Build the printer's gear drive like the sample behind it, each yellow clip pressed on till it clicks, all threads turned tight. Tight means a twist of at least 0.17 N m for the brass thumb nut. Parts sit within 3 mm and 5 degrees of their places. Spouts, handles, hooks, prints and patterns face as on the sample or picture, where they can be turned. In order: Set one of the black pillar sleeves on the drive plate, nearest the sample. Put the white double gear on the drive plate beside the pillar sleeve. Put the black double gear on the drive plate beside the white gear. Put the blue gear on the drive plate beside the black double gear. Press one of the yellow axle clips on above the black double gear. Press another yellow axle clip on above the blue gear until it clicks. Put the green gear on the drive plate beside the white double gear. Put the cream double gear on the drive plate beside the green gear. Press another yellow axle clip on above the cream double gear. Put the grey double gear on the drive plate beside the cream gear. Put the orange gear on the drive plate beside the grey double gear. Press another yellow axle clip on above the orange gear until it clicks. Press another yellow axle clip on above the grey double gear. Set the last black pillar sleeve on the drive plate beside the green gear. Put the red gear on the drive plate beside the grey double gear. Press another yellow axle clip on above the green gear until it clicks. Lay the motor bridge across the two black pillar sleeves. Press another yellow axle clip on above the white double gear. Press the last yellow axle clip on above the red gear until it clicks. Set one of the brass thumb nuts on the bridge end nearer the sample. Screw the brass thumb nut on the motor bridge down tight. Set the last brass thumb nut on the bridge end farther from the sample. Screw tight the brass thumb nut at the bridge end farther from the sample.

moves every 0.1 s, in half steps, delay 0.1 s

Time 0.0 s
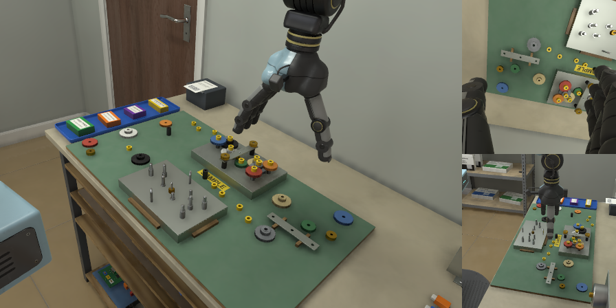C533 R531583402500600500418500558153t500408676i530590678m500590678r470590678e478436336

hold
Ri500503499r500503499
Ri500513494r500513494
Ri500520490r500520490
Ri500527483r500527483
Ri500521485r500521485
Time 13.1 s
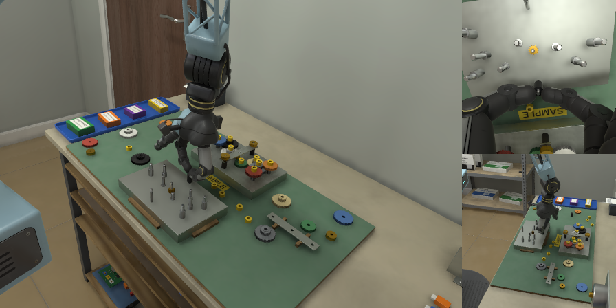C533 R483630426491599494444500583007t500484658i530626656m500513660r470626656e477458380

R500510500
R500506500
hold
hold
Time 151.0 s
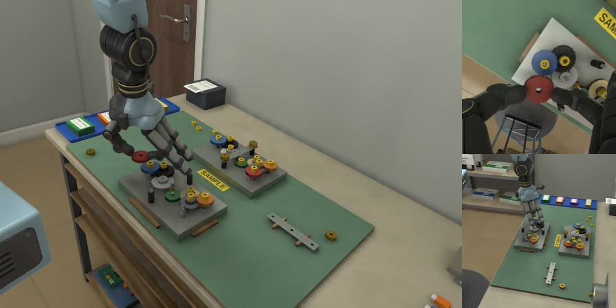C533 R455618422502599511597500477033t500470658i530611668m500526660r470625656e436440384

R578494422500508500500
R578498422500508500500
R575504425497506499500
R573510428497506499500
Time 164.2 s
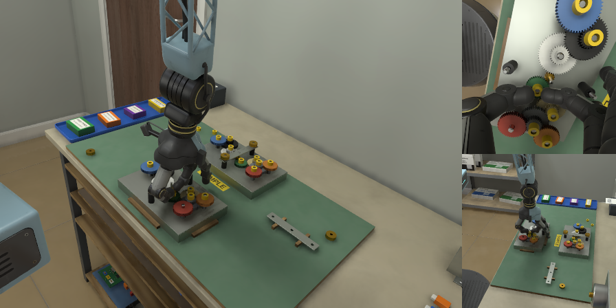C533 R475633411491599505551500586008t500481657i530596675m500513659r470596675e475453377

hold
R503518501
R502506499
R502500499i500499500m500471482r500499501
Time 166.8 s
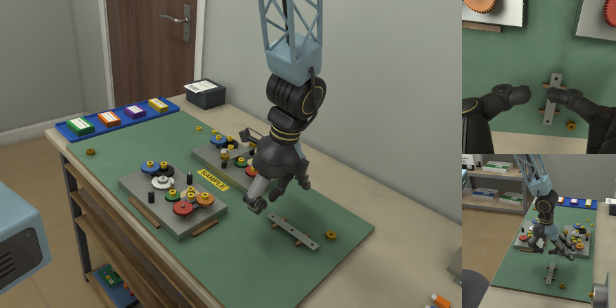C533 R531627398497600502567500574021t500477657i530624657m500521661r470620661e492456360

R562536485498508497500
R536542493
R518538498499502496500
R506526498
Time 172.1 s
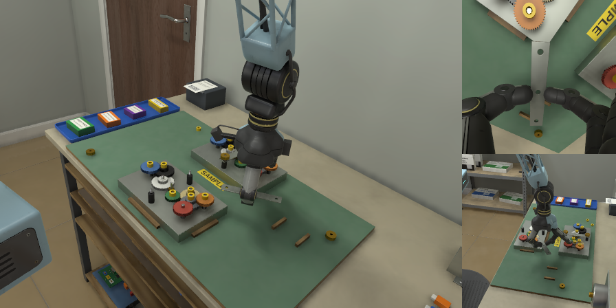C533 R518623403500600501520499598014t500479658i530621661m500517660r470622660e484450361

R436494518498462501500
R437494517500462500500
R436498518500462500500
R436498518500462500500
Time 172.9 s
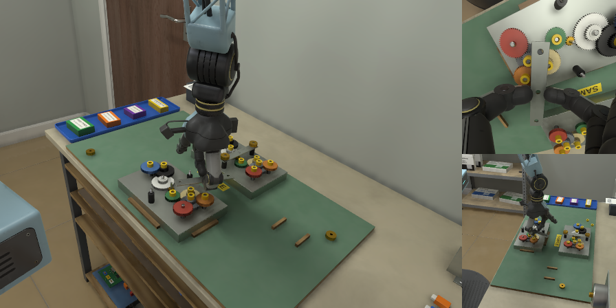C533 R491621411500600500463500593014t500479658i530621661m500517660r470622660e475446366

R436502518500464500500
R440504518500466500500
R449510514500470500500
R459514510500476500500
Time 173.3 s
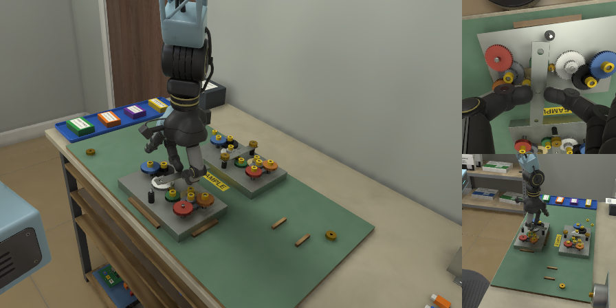C533 R478622415500600500440500580014t500479658i530621661m500517660r470622660e469446371

R474518508501484502500
R489518505501492502500
R498514501
R500508500
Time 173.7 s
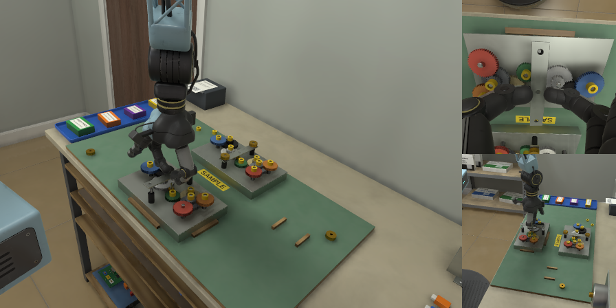C533 R472625416500600500430500572014t500479658i530621661m500517660r470622660e468448375

hold
hold
hold
hold
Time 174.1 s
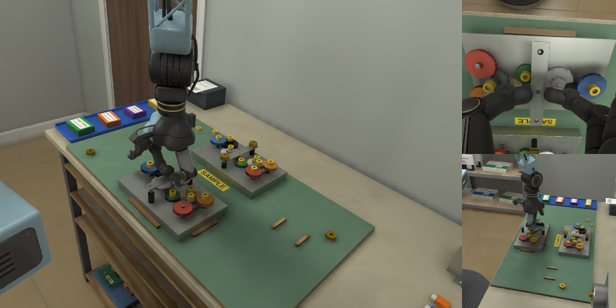C533 R472626416499600500430499572014t500479658i530621661m500517660r470622660e468448376

R500500500499498498500
R500502500499496498500
R501504502
R503508501
R502508499
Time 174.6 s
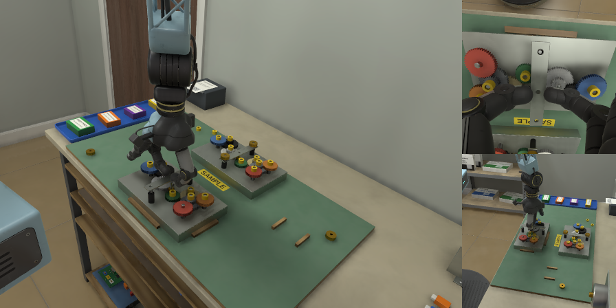C533 R472627416500600500429500570014t500479658i530621661m500517660r470622660e468449377

R499508498
R500508500
R500510500
R500510500
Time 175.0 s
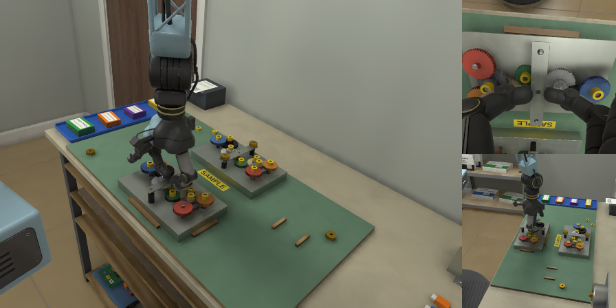C533 R472629416500600500429500570014t500479658i530621661m500517660r470622660e468450379

R499508498
R500506500
hold
hold
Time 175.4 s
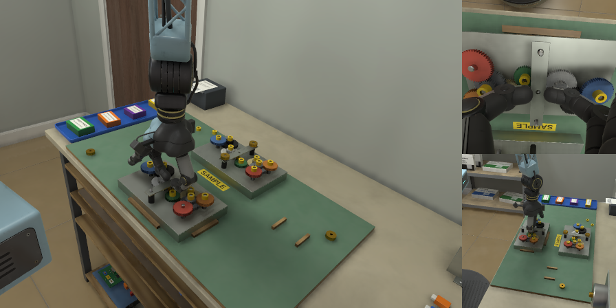C533 R472630416500600500429500570014t500479658i530621661m500517660r470622660e468451380

hold
Rt500501499i500502499m500497499r500502499
R500498500t500501500i500501500m500499500r500501500
R501488502t500499500m500501500
R503476508
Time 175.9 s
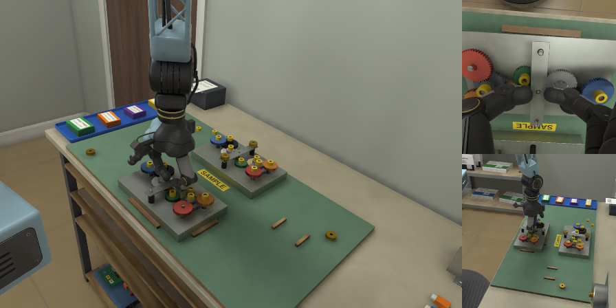C533 R472630416500600500429500570015t500479658i530622660m500517661r470623659e468451380

R508470533499498503500t500498500m500502500r500499501
R516474561498496504500t500499500i500502498m500503500r500501499
R525482589i500504496m500502500
R527492602498496501500i500505496r500502498
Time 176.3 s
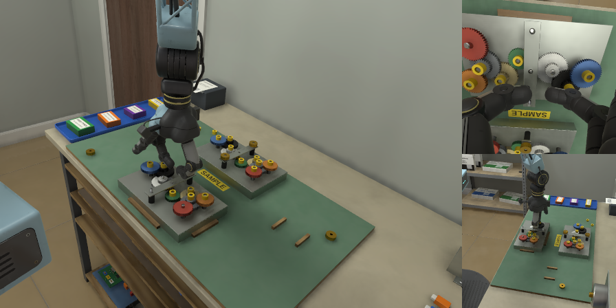C533 R475625425499600499428500569018t500478658i530619662m500519661r470622659e471450376

R526498609498494501500e535546527
R529500610499494503500r500503497e535554532
R532502611499494503500i500504496e530556535
R529504610498494501500r500504496
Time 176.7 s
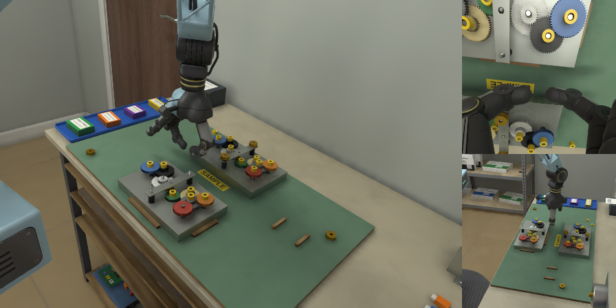C533 R481624448498600497425500566019t500478658i530622660m500519661r470622660e478459382

R528506608498494501500
R530506607499496503500i500505496
R528506608499494503500r500505496
R526508609498494501500i500503497
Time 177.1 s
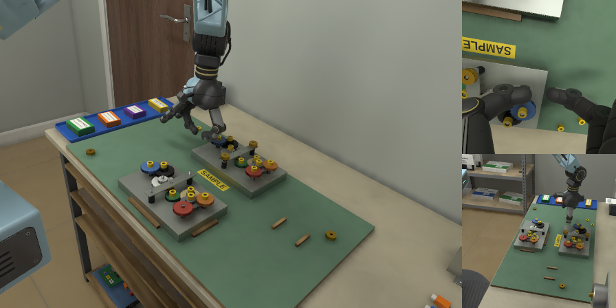C533 R486625467496600495423500564019t500478658i530622660m500519661r470622660e482473391

R528512608498494501500r500502498
R530514607500496500500
R529520603500496500500
R524524594500496500500
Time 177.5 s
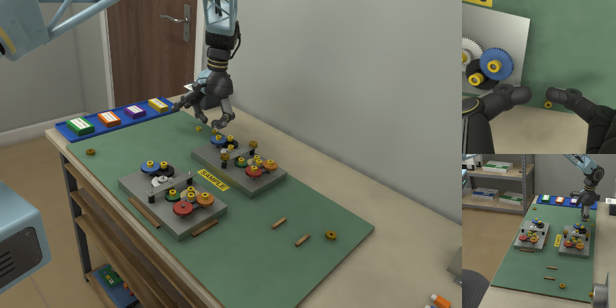C533 R493628493495600492420500560019t500478658i530625657m500519661r470625657e482491402

R518534572500496500500
R512542547
R506538524500498500500
R503530508
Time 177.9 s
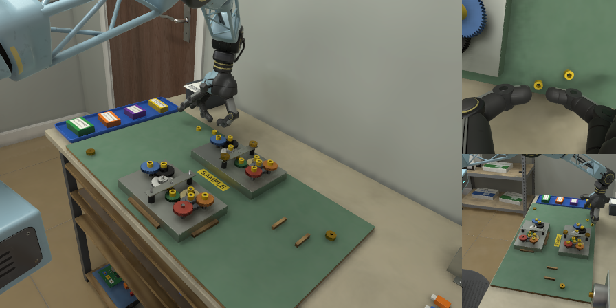C533 R496635506494599491419500558019t500478658i530625657m500519661r470625657e479510412

R501516502
R500508500
hold
R499502498
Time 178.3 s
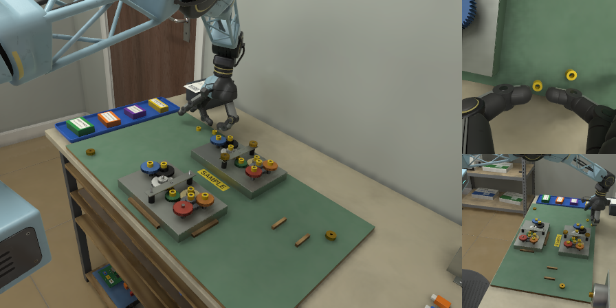C533 R497638507494599491419500558019t500478658i530625657m500519661r470625657e479515414

hold
hold
R502506499m500499499
R502512499t500501500
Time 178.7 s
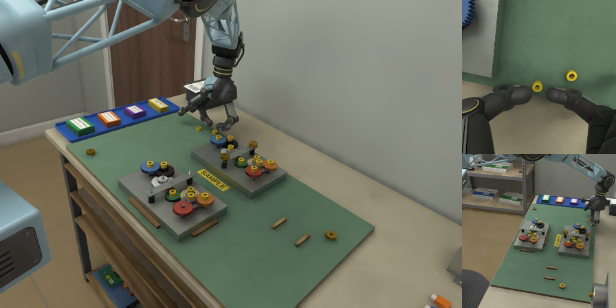C533 R496639507494599491419500558019t500478658i530625657m500519661r470625657e479514414

R502518499m500499500
R500518500
R500514500t500501500
R500508500
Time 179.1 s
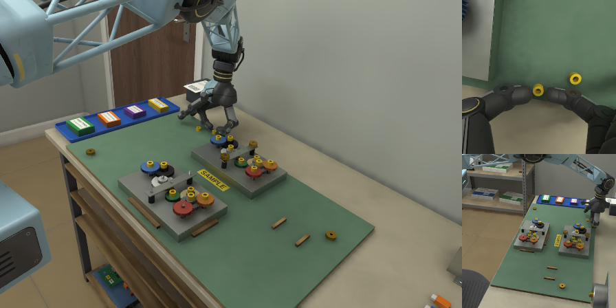C533 R497642507494599491419500558017t500479658i530625657m500519660r470625657e479517414

hold
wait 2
Rt500503500m500496500
Rt500505500m500495500
Rm500495500
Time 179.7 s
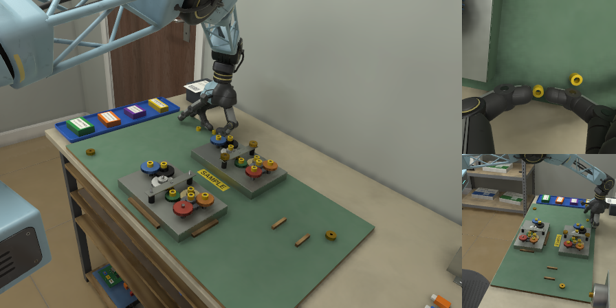C533 R497643507494599491419500558016t500479658i530625657m500518660r470625657e479518414

Rt500504500m500495500
Rt500500499i500499501m500496498r500499501
R500500500t500501498i500494505m500495496r500495505
Ri500493506r500493506
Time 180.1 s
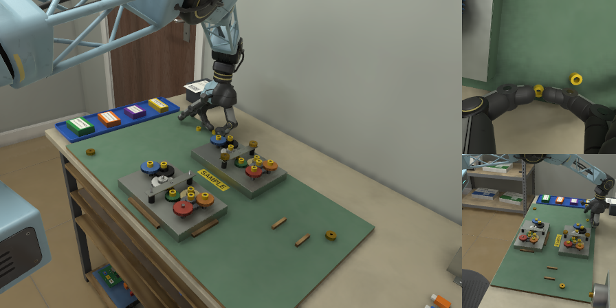C533 R497643507494599491419500558009t500482658i530625657m500515661r470624657e479517414

R500496500t500503498i500492506m500495498r500494505
R500486500t500504499i500492506r500495504
R501472497500498500500t500505498i500492506m500494498r500494504
R495454482500494500500i500492505r500493505
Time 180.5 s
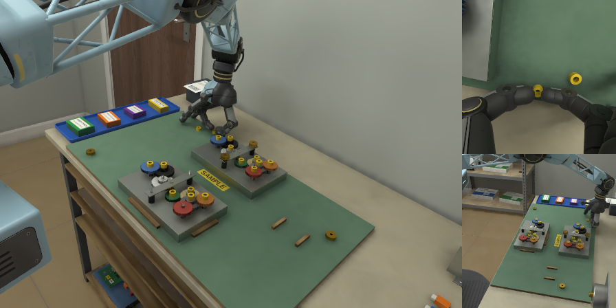C533 R497642507494599491419500558008t500482658i530617663m500513659r470618663e479517414

R489442464500488500500t500505497i500492505m500492496r500493505
R478442438500478500500t500506497i500492505m500491496r500492505e522408454
R467454414498468501500i500492505m500490495r500492505
R465468399498462501500i500492504r500493504
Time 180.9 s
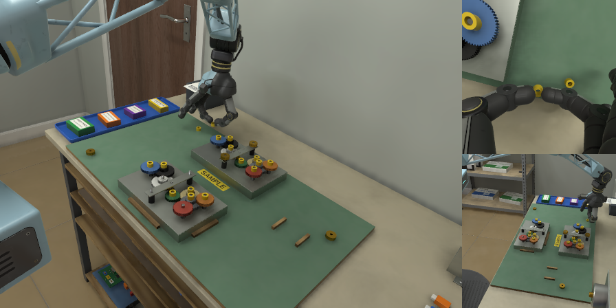C533 R494631500495599491414500551008t500483658i530606671m500513660r470609669e481502408

R462474395498462501500i500494503r500493504
R462480395498462501500i500495502
R464482394498462501500i500496502r500495502
R463484393498460501500
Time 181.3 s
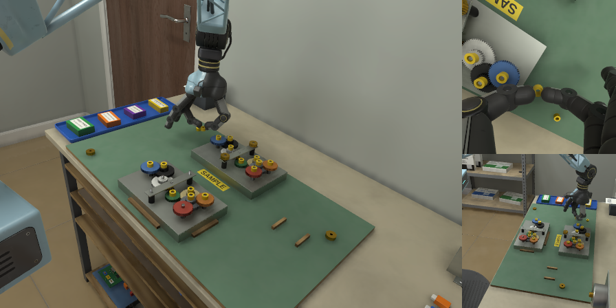C533 R487626479498599490403500526008t500483658i530598675m500513660r470600674e484483396

R461486394498460501500t500507496r500497501
R461488394498462501500r500497501
R464490394498462501500
R464492394498462501500
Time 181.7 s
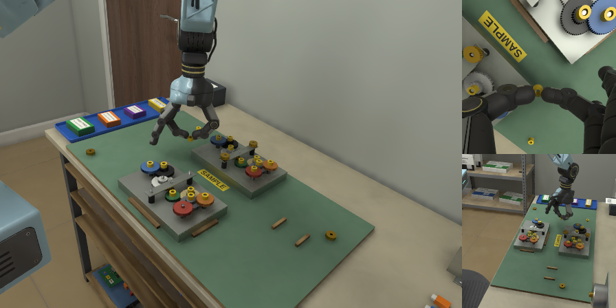C533 R479623457501599490400500497008t500483658i530595676m500513660r470596675e483468385

R462494395498462501500e494454454
R465496399497462499500e493458459
R466502405497466499500
R473512422498472501500
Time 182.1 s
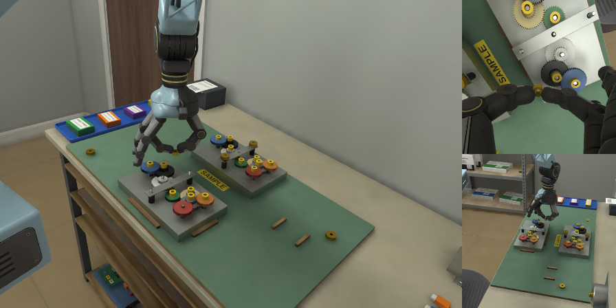C533 R471621435504599490405501470008t500483658i530595676m500513660r470595676e481458376

R479522442498480501500
R489524469498488501500
R497524488
R501516497
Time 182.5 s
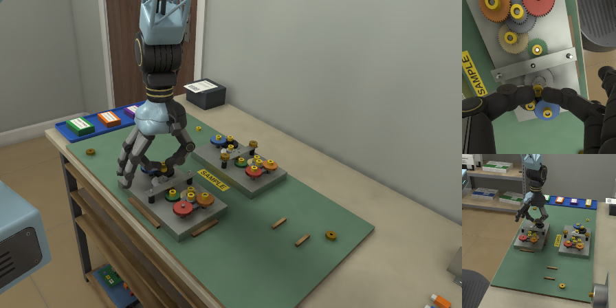C533 R467625422505599491411500455008t500483658i530595676m500513660r470595676e479455375

R500510500
hold
hold
hold
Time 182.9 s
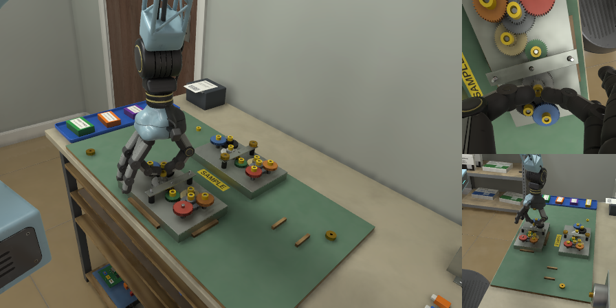C533 R466627422505599490411500455008t500483658i530595676m500513660r470595676e480457376

hold
R500500500
R499502503
R499506503
R499508503
R500510500
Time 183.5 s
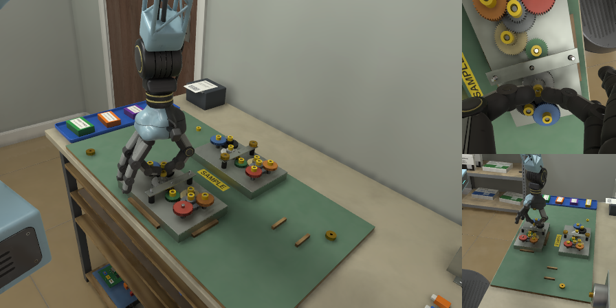C533 R466628422505599490411500455008t500483658i530595676m500513660r470595676e480457377

R500510500
hold
R502508499
hold
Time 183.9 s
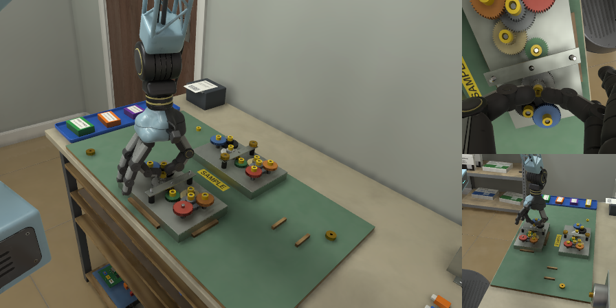C533 R466629422505599490411500455008t500483658i530595676m500513660r470595676e480458378

hold
hold
R500506500t500511494i500503498m500483491r500504499
R500512500t500517490i500504498m500475484r500504498
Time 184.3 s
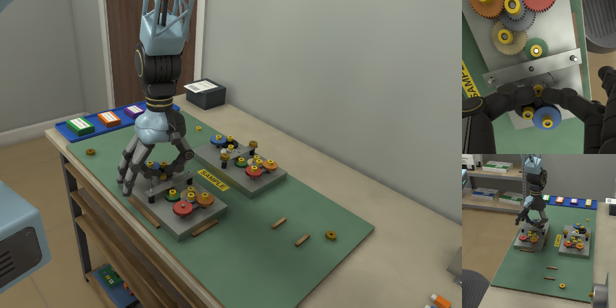C533 R466630422505599490411500455008t500483658i530595676m500513660r470595676e480459378

R500518500t500518488i500502499m500472481r500501499
R502524499i500499501r500498501
R502528499500500500500t500518489m500471481
R502532499i500498501r500498501
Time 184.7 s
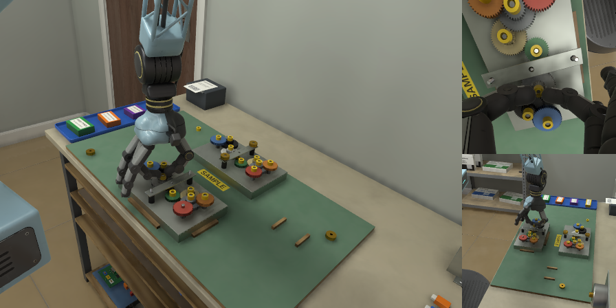C533 R466631422505599490411500455008t500483657i530597675m500514659r470597675e480459379

hold
hold
R499516498
R499506498
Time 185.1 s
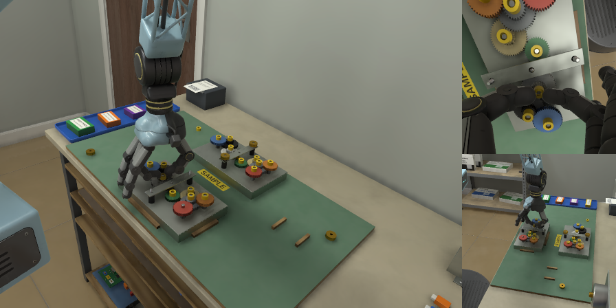C533 R467631422505599491411501455009t500483656i530595676m500515658r470595676e480459379

R499500498
R502496499
R502496499
hold
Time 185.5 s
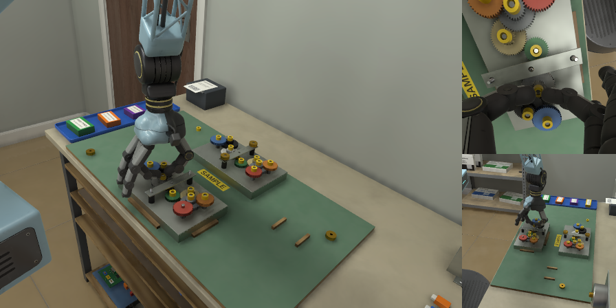C533 R466630422505599490411500455007t500483658i530595676m500514660r470595676e480459379

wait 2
R502500499t500510494m500484491
Rt500500499m500499500
R502488499t500499500m500501500
R502476503t500499500
R505466526500502500500t500498500
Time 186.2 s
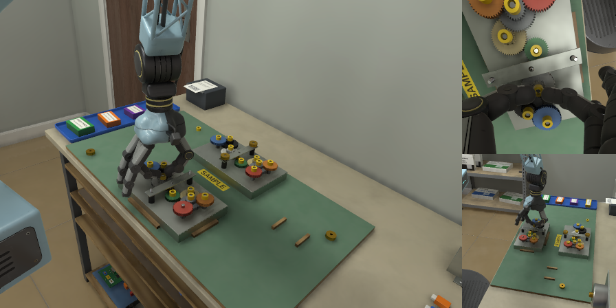C533 R466629422505599490411500455008t500483658i530595676m500514661r470595676e480458378

R510464551500506500500t500496500i500512494m500504500r500512494
R514474579500510500500i500519489m500504500r500520489
R518488596500512500500i500519489r500520488
R518502608500512500500i500516489r500516489
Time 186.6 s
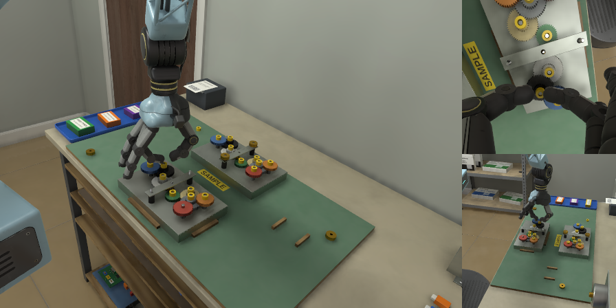C533 R468623432505599490409500458014t500480658i530606671m500517661r470606671e480457377

R518508608500512500500i500511491r500511491
R520508607500512500500r500507494e512558544
R520508607502512499500i500505496r500503497
R520512607502512499500i500503497m500500499r500505496
